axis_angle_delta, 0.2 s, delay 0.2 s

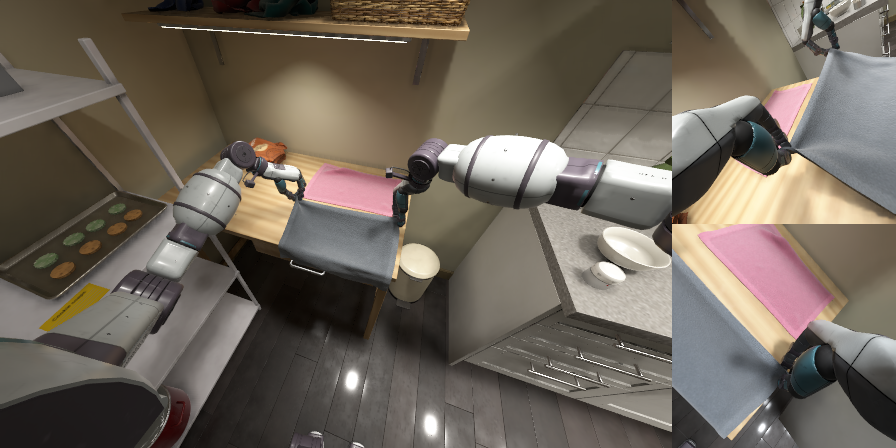R 714 -89 936, -41 -6 -91, 90 15 -42, 0, tips 19 51 152, 29 70 154, 6 67 153. L 765 305 932, 10 -14 -99, -58 79 -17, 0, tips 21 -51 152, 28 -70 155, 6 -65 152. Base. Head 12 48. Camera 152 16 1506, 66 14 -74, 21 -98 0

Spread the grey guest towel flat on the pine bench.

right position: 4.6 -0.6 -4.5; rotation: -0.10 0.59 -0.80 3.4; thumb: 0.5 2.5 -1.1; index: 0.1 -1.8 -0.8; middle: 0.1 -0.5 -0.2
left position: 4.4 -0.5 -3.9; rotation: 0.04 -0.10 -0.99 3.1; gripper: 0.0; thumb: 0.3 -2.4 -1.0; index: 0.0 1.9 -0.8; middle: 0.1 0.5 -0.2
base: 0.0 0.0 0.0
